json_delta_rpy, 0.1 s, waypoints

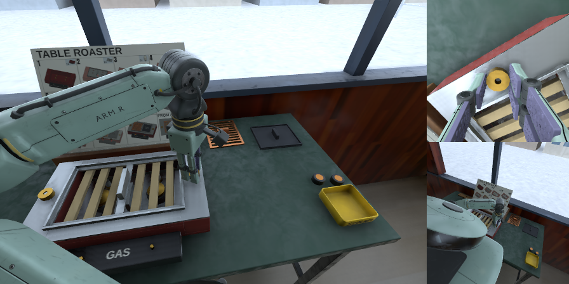R 561 -18 111, 0 0 -100, -86 51 0, 29. Base. Camera 239 -15 478, 75 -13 -65, -17 -99 0

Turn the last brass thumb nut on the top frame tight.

{"arm": {"position": {"x": 0.0, "y": 0.1, "z": -0.1}, "rotation": {"roll": 0.0, "pitch": 0.0, "yaw": -28.5}, "grip": 0.18}, "base": {"forward": -0.1, "left": -0.5, "turn_left": 0.0}}
